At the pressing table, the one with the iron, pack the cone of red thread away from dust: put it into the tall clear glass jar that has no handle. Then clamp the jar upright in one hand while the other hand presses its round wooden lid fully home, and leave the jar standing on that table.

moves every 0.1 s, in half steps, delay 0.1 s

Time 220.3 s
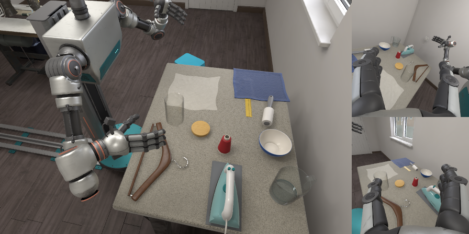C550 R474640355576517562565481426126t500425645i523574647m500574647r477574647e397697356 L490626515538515409414470459126t500576645i523426647m500426647r477426647e461691606

hold
B499500495
B498500481
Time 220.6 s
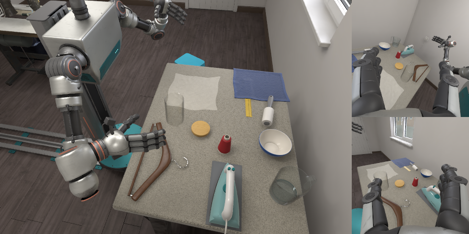C550 R474640355577517562564481426126t500425645i523574647m500574647r477574647e396697356 L491626515538515409414470459126t500576645i523426647m500426647r477426647e462691606

B496500464
B493500450
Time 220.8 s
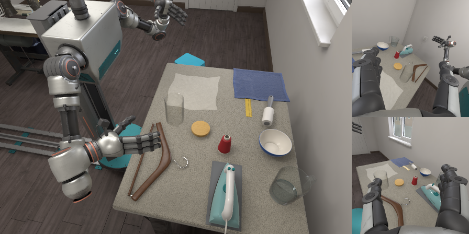C550 R466640351580517558560481423126t500425645i523574647m500574647r477574647e388697356 L491626509533515407412470464126t500576645i523426647m500426647r477426647e467691602

B492500441
B492499438
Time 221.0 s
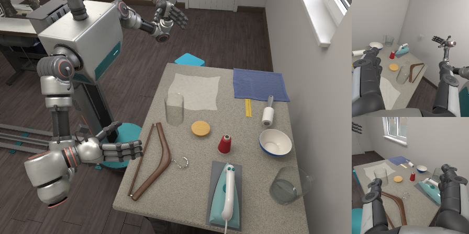C550 R451640344585517550553481417126t500425645i523574647m500574647r477574647e374697356 L490626499524515404409470472126t500576645i523426647m500426647r477426647e475691594

B493499443
B494499453
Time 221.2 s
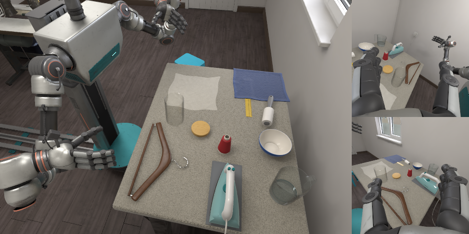C550 R435640338589516542545481413126t500425645i523574647m500574647r477574647e360697357 L489626489515515402406470481126t500576645i523426647m500426647r477426647e482691585

B496499467
B499500485
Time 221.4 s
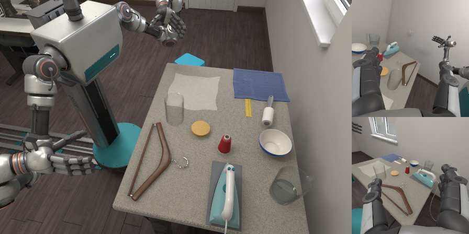C550 R425640335591516537540481410126t500425645i523574647m500574647r477574647e352697359 L487626483510515402406470486126t500576645i523426647m500426647r477426647e486691579

hold
hold
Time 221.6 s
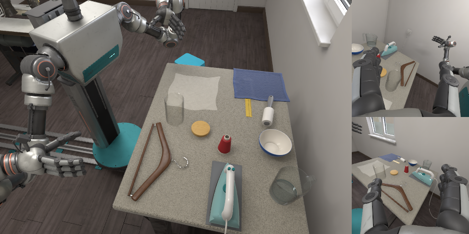C550 R424640335592516537539480410126t500425645i523574647m500574647r477574647e351697359 L487626483509515402405470487126t500576645i523426647m500426647r477426647e487691578

hold
hold
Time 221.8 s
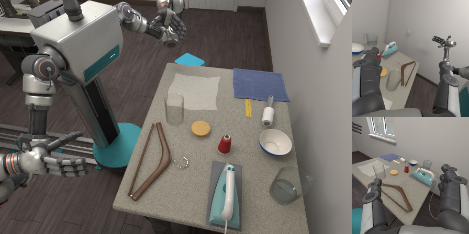C550 R425640335591517537540481410126t500425645i523574647m500574647r477574647e351697359 L488626483510515402406470486126t500576645i523426647m500426647r477426647e487691579

hold
hold
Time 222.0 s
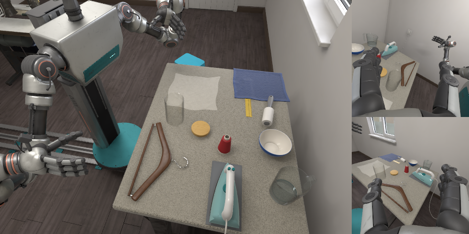C550 R425640335591517537540481410126t500425645i523574647m500574647r477574647e351697359 L487626483510515402406470486126t500576645i523426647m500426647r477426647e487691579

hold
R513504518501498502500t500501500 L512510486503500500500t500495500i500505500m500505500r500505500
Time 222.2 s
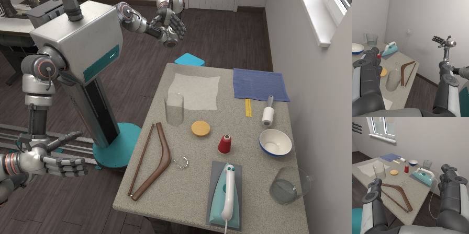C550 R425640335591517537540481410126t500425645i523574647m500574647r477574647e351697359 L488626483510515402406470486126t500576645i523426647m500426647r477426647e487691579

R526510536501496502500t500504502i500498501m500498501r500498501 L524522468507498500500t500490500i500510500m500510500r500510500
R542518554501494502500t500501500i500498500m500498500r500498500 L536534451512496499500t500488500i500512500m500512500r500512500
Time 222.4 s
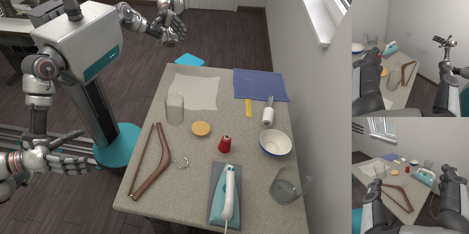C550 R428641339591517538541481411126t500426645i523573647m500573647r477573647e352698360 L490628480510517402406471485122t500571645i523431647m500431647r477431647e488691577

R552522568504492502500t500503501 L547542439514496499500t500490500i500511500m500511500r500511500
R557522575504492502500t500506502i500497501m500497501r500497501 L552548432517496500500t500492500i500511500m500511500r500511500
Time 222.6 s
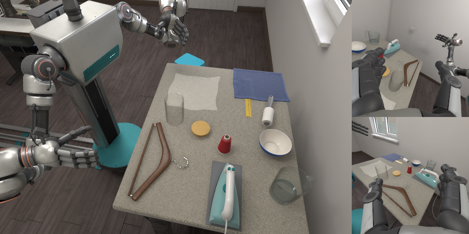C550 R433643347589518541544483412126t500427646i523571647m500571647r477571647e354701362 L495633473511523403406472482108t500564645i523439647m500439647r477439647e490690574

R558522579502492503500t500499499i500501499m500501499r500501499 L554550431519494499500t500494500i500511500m500511500r500511500e529492454
R558524579502490503500 L554548431517494500500t500494500i500511500m500511500r500511500e525494449
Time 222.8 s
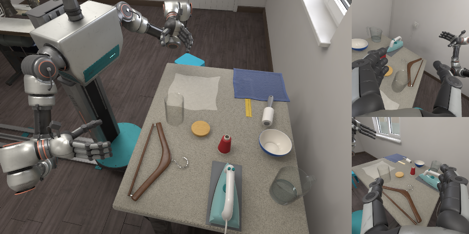C550 R440646356588518544547484413124t500430647i523571647m500571647r477571647e357704365 L501639465513529405406473479098t500561646i523445647m500445647r477445647e493689569

R558524579505490504500i500501499m500501499r500501499e537522527 L554548431517496500500t500493500i500511500m500511500r500511500e524492448
R558522579505490504500e538522529 L552548429517496500500t500492499i500504500m500504500r500504500e523492446
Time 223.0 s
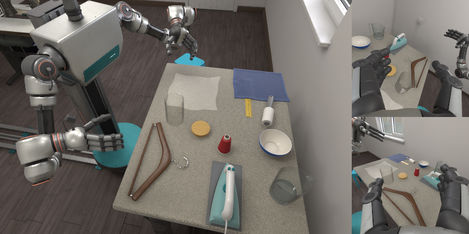C550 R446649365586519547550486415126t500427645i523572646m500572646r477572646e361706368 L507644457514535408406475476088t500557646i523452647m500452647r477452647e496688563

R558522579502490503500e537520527 L554548431519494499500t500492499i500504500m500504500r500504500e520490443
R560524578502492503500 L554548431519494499500t500491500i500503500m500503500r500503500
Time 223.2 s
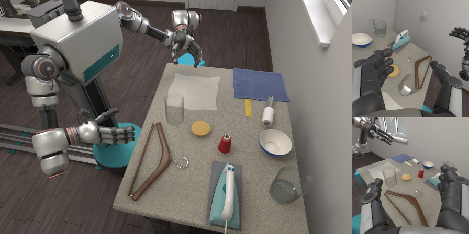C550 R453651373584520551554488416126t500426645i523572646m500572646r477572646e366708371 L513650449516542411407477473081t500553645i523454647m500454647r477454647e498687557

R557524577504492502500 L552548429517494500500t500501500i500501500m500501500r500501500
R557526577504490502500 L552548429517494500500t500492500i500506499m500506499r500506499
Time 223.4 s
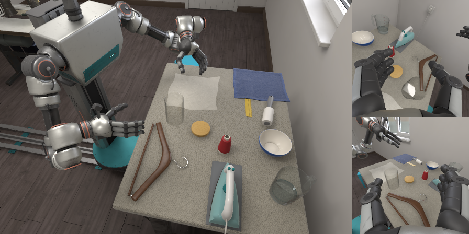C550 R460654382582520554556490418126t500426645i523572646m500572646r477572646e369710374 L519655442517548414407479470077t500550645i523455647m500455647r477455647e500686551

R557528577502490503500e539518533 L552550429516494498500t500497500i500502500m500502500r500502500
R553538575504490505500e535520541 L555550430516494498500t500495500
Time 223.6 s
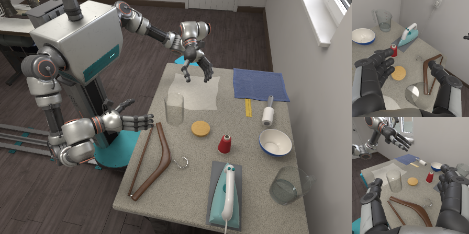C550 R464656389580520556559491420126t500426645i523572646m500572646r477572646e371711375 L524660436519552416408481467074t500549645i523457646m500457646r477457646e501685547

R547548575505490504500e523524548 L555548430517496500500t500496500i500502500m500502500r500502500
R539560570504492502500e508526551 L552548429519496499500t500488499i500506500m500506500r500506500
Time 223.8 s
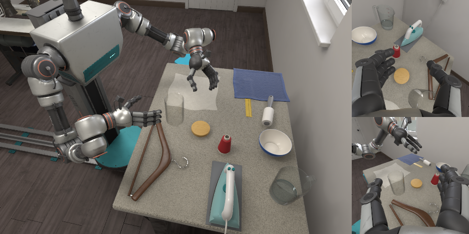C550 R471662400577520560563494422126t500426645i523572646m500572646r477572646e377714383 L531667426520558421408483464071t500546645i523458647m500458647r477458647e503682537

R532570564502494503500e496528555 L551552431519494499500t500500499i500500499m500500499r500500499
R523578555502494503500e484528556 L548558437519494499500t500501500i500498500m500498500r500498500
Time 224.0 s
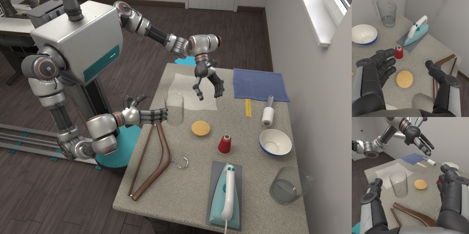C550 R474668405576520562564494424126t500426645i523572646m500572646r477572646e377716386 L535671420521563425408486463063t500541645i523461647m500461647r477461647e503681533

R517586550502494503500e474526556 L546566444520494497500t500504500i500496500m500496500r500496500
R509590543502494503500e467522554 L543576451523492498500
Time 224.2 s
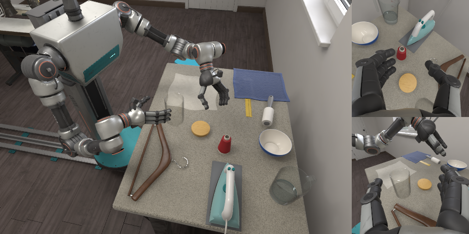C550 R477679413573521565567496425126t500426645i523572646m500572646r477572646e373720395 L542680412523569432409490459068t500544645i523458646m500458646r477458646e504677522

R503592538501494502500e465520550 L536580458524492499500
R502594536501494502500e465516548 L530574466522494499500
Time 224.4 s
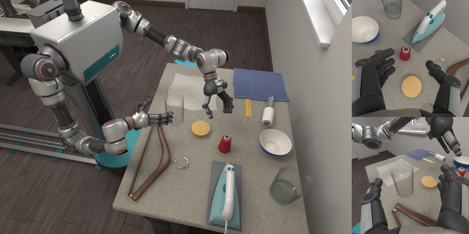C550 R477690417572521567568497427126t500426645i523572646m500572646r477572646e369723401 L546689407525576439410494456069t500544645i523457646m500457646r477457646e503675515

R500592534502494503500e469512542 L524562475518494497500
R501582532e476510538 L515544484513496498500
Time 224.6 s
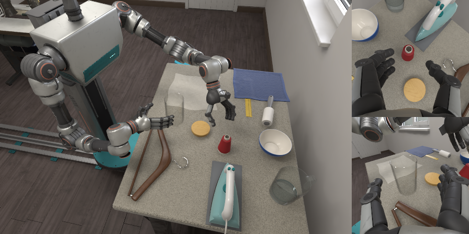C550 R477700421570520569570499429126t500426645i523572646m500572646r477572646e366724406 L549697404526579445411498454069t500544645i523457646m500457646r477457646e502673510

R500570527501496502500e482508530 L510526490507496500500
R500546520 L504512495503498500500
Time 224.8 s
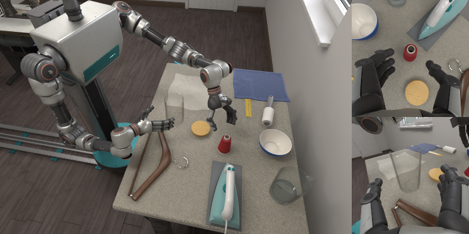C550 R477708424569520570571500430126t500426645i523572646m500572646r477572646e364725410 L550700403527581448412500453069t500544645i523457646m500457646r477457646e502672508

R500526510
R501512504
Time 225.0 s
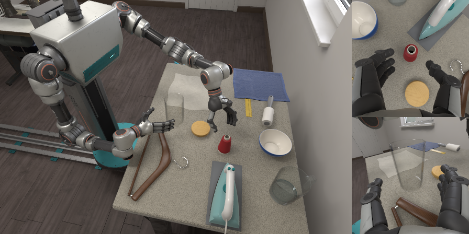C550 R478711426569520570571500430126t500426645i523572646m500572646r477572646e363725411 L550700403527581448412500453069t500544645i523457646m500457646r477457646e502672507

hold
hold
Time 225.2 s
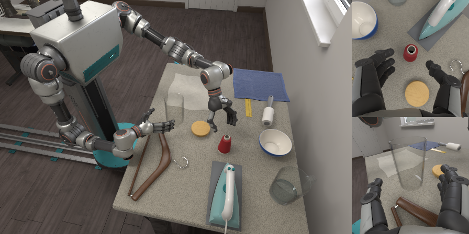C550 R478712426569520570571500430126t500426645i523572646m500572646r477572646e363725411 L550700403527581448412500453069t500544645i523457646m500457646r477457646e502672507

R499500498
hold
R500500500
R509504508 L502508496
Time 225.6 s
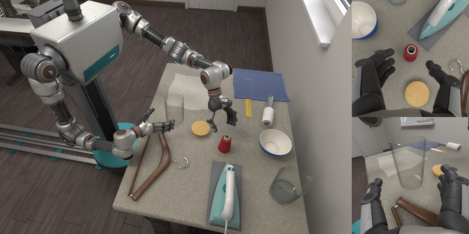C550 R477712426569521570571500430126t500426645i523572646m500572646r477572646e363725411 L550700403527581448412500453069t500544645i523457646m500457646r477457646e502672507

R524510522 L507520485
R537516537 L508530477
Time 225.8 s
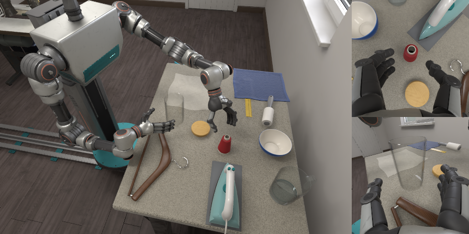C550 R479713427569520570571500430126t500426645i523572646m500572646r477572646e365726412 L551701402527581448412500453069t500544645i523457646m500457646r477457646e501672506

R547522547e537502530 L511536475
R548520549t500506500i500494500m500494500r500494500e540500530 L514538475t500494500i500506500m500506500r500506500
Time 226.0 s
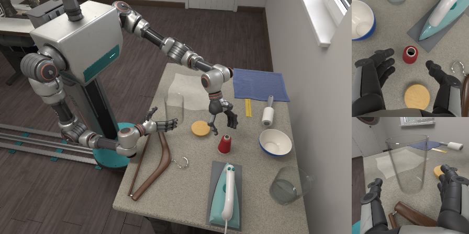C550 R484715432568520570572500430126t500426645i523572646m500572646r477572646e369726416 L552705399527581449412500453069t500544645i523457646m500457646r477457646e500671503

R544512547t500511500i500488500m500488500r500488500e536498526 L511534477t500489500i500511500m500511500r500511500
R534506537t500512500i500488500m500488500r500488500e529498519 L509528481t500488500i500512500m500512500r500512500
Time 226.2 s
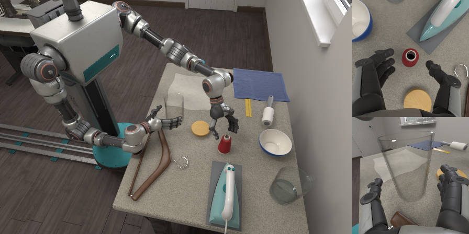C550 R489717437568520570572500430122t500429645i523568647m500568647r477568647e373726419 L553710397527581449412499453065t500542645i523460646m500460646r477460646e498670499

R522504523t500509500i500488500m500488500r500488500e519498513 L508520487t500488500i500512500m500512500r500512500
R512502513t500507500i500488500m500488500r500488500 L503512490t500488500i500512500m500512500r500512500
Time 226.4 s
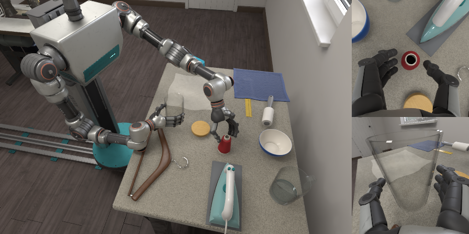C550 R492717440568520570572500430108t500435645i523561647m500561647r477561647e374726419 L554712395527581449412499453053t500537645i523466647m500466647r477466647e498670498

R506500505t500506500i500488500m500488500r500488500 Lt500497500i500501500m500501500r500501500
Rt500506499i500488500m500501500r500488500 Lt500490497i500504499m500505499r500504499
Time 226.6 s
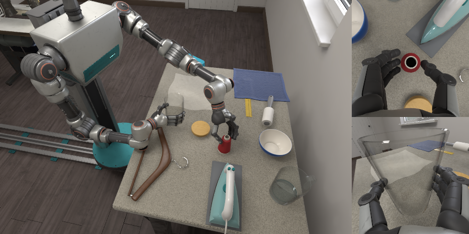C550 R494718442569521570571500430096t500440646i523553647m500554647r477553647e375725420 L555713394527581448412500453040t500530645i523474647m500472647r477474647e497669496

Rt500501500i500499500m500499500r500499500 Lt500481494i500507498m500510497r500507498
Rt500512502i500496500m500494500r500496500 Lt500477491i500511497m500514496r500511497
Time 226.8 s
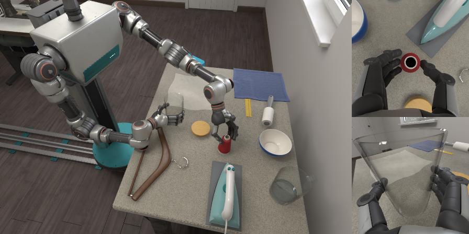C550 R494718442569521570571500430096t500439645i523550647m500553647r477551646e375725420 L555713394527581448412500453040t500528645i523474646m500471647r477474646e497669496

Rt500524502i500491500m500487500r500491500 Lt500479493m500515496
Rt500527502i500489501m500487501r500488501 Li500507498m500519495r500512497
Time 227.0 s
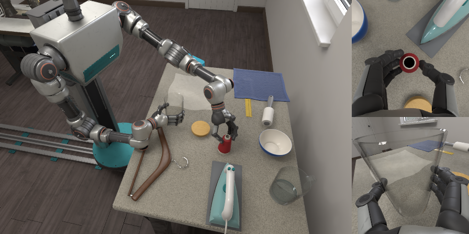C550 R494718442569521570571500430096t500439645i523551647m500552647r477552646e375725420 L555713394527581448412500453038t500526644i523479645m500470647r477475646e497669496

R499488498498500504500t500528500i500483499m500482499r500482499 L500490503500498503500t500486496i500503500m500517496r500509498
R496466498497502512500t500529499m500481499 L499470508501498509500t500487496i500502500
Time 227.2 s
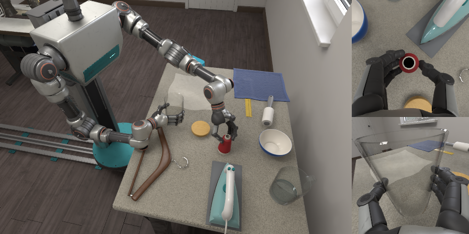C550 R494717442568521570571500430093t500442646i523551647m500552647r477552647e376725420 L554713394527581449412499453037t500525644i523480645m500470647r477475646e497669497

R493450498494502519500t500528499i500482499 L495444514499496516500m500516496
R488450494492502526500e529490462 L491420521499492523500t500485495
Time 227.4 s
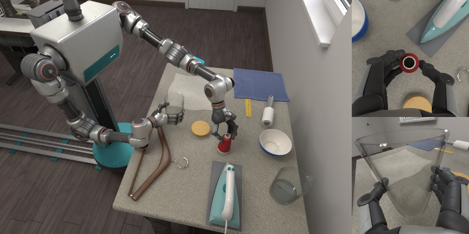C550 R493713442568526569571503429093t500441645i523551646m500552646r477551646e377725416 L554709395524583449412496452038t500526644i523480645m500471647r477476646e499667498

R488462494491504531500e534488462 L486416532498492528500t500483495i500503499m500517496r500509498
R491478494489506535500e538486464 L481426541498492531500t500482494i500504499m500518496r500510498
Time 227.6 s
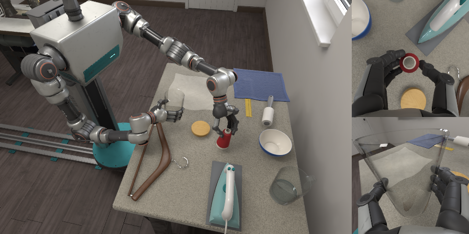C550 R492709441566533568570507429093t500441645i523550646m500551646r477551646e379724414 L553702397520584449414490450038t500526644i523480645m500471647r477476646e500665498

R494488495489504535500 L478444551498490534500t500481494
R494492495490504534500 L475462558499490536500r500510497
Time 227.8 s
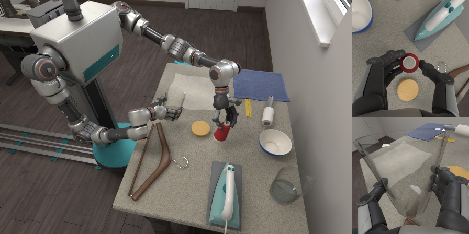C550 R491707441561548563566515426093t500441645i523550646m500551646r477551646e386722408 L550692403509585449419477446037t500526644i523481645m500471647r477476646e503664503

R492494496489504535500 L473476562499490536500t500482494e507520537
R491494494488504534500 L470482567499492533500i500503499e504530539
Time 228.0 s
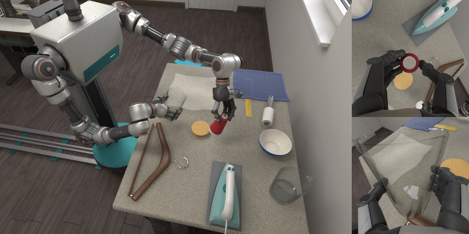C550 R490707440556555561563519425093t500441645i523550646m500551646r477551646e388721406 L548689408502586449424468444037t500526644i523481645m500471647r477476646e504664505

R492494493489504533500 L469484570499492533500
R491496494490504534500e550468463 L469484570499490536500t500483495r500508498
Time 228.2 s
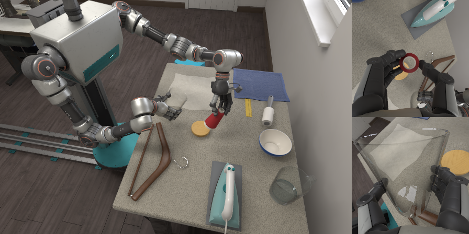C550 R489706439548567557558525422093t500441645i523550646m500552646r477551646e396717402 L544687417492585448432457441037t500526644i523481645m500471647r477476646e505669512

R491494494489504535500e549458445 L469486570499490536500m500517496
R491496494489504535500e548450437 L468488568499492536500
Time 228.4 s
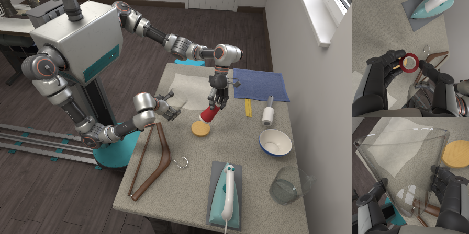C550 R488706438539575553553529420093t500441645i523550646m500552646r477551646e401712396 L540685425483583447441448438037t500526644i523481645m500471647r477477646e505673518

R492496493489504533500e546450444 L468486568499492536500i500502500
R494496495491504529500e540456456 L469486570499490536500e499524553
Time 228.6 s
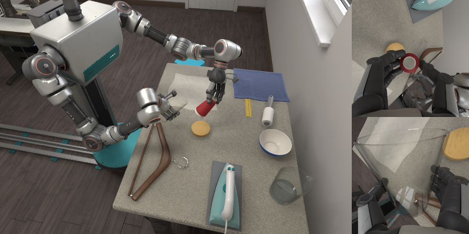C550 R487706438529582549547532418093t500441645i523550646m500552646r477551646e406707390 L537684432474580445450441437037t500526644i523481645m500471647r477477646e504676522

R495496496494502522500e532464469 L471486566499492533500t500484495e504514559
R496496498496500515500e520474480 L475488558498494528500e504510556
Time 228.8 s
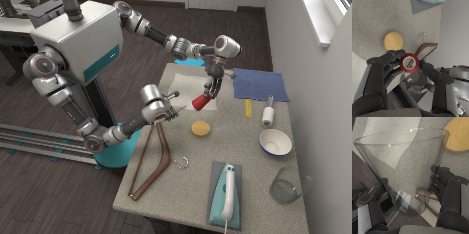C550 R486706437521586546542534416093t500441645i523550646m500552646r477551646e409703387 L533682440467576444461435435037t500526644i523481645m500471647r477477646e505678529

R496498498497500510500 L482490543498494521500t500485495i500502499r500507498e501506546
R499498498 L487496527499496516500m500516495e501502532
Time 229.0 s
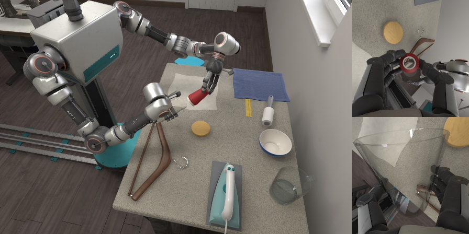C550 R485706437517588545540535415093t500441645i523550646m500552646r477551646e411701385 L531680446461572442469431435037t500526644i523481645m500471647r477477646e505679535

L491498514t500486495e501500519
L496498505501500504500t500486496
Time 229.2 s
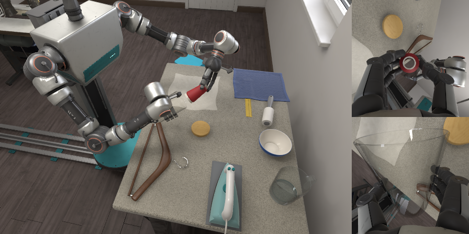C550 R485706437516588544540535415093t500441645i523550646m500552646r477551646e411701385 L529680448459570442473429435037t500526644i523481645m500471647r477477646e505679537

hold
Lt500485495m500517495
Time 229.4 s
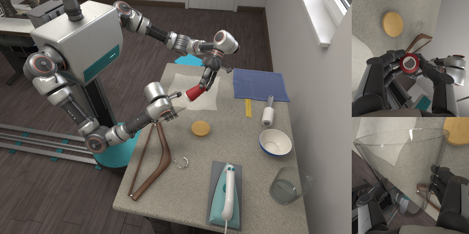C550 R485706437516588544540535415093t500441645i523550646m500552646r477551646e411701386 L529680448458570442474429434038t500526644i523481645m500471647r477477646e505679537

hold
L489504498500502500500
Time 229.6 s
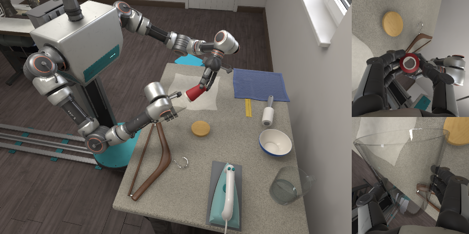C550 R485706437516588544540535415093t500441645i523550646m500552646r477551646e411701386 L529680448458570442474429434038t500526645i523481645m500471647r477477646e505679537

L474516494503506500500e498502511
L461528491503506500500e496508515
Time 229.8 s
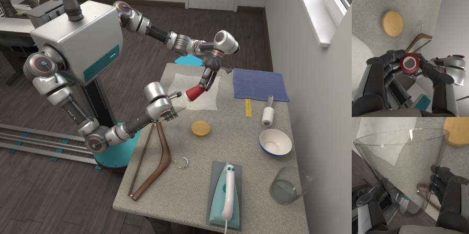C550 R485706437516588544540535415093t500441645i523550646m500552646r477551646e411701386 L527681448457570443473429435037t500526645i523481645m500471647r477477646e505679538

L453534490503504500500
L450538489t500492498i500501500m500508498r500503499
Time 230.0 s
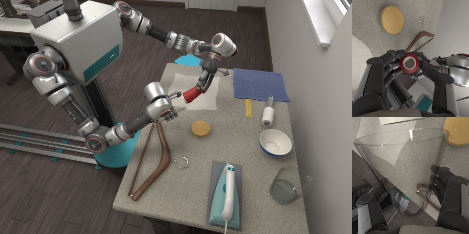C550 R485706437516588544540535415093t500441645i523550646m500552646r477551646e411701386 L523685447456571444471430434037t500526645i523481645m500471647r477477646e503682539

L453536490500502500500t500501500i500501500m500501500r500501500
L461530491i500499500m500499500r500499500
